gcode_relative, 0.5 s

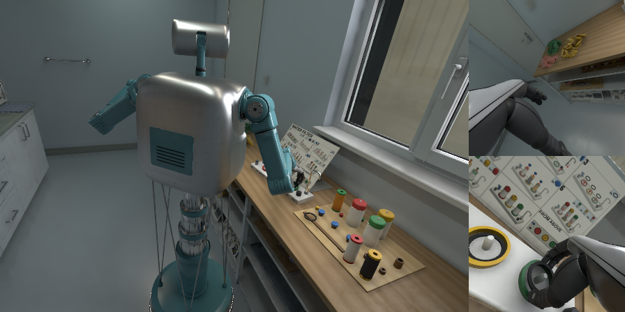R 403 -386 56, 1 0 -100, 72 -69 1, 53, tips 16 12 124, 24 79 125, 7 80 125. L 329 482 281, 0 0 -100, -100 0 0, 96, tips 15 12 123, 21 -106 124, 4 -106 125. Base. Camera -800 -471 741, 85 31 -43, 38 -92 8

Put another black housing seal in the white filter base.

T1 G91 G1 X0.4 Y0.0 Z0.1 A-0.1 B-0.1 C-0.5 S56.7
T1 M100 (thumb) -1.9 -11.7 0.9
T1 M100 (index) 0.1 6.6 0.4
T1 M100 (middle) 0.1 5.3 0.9
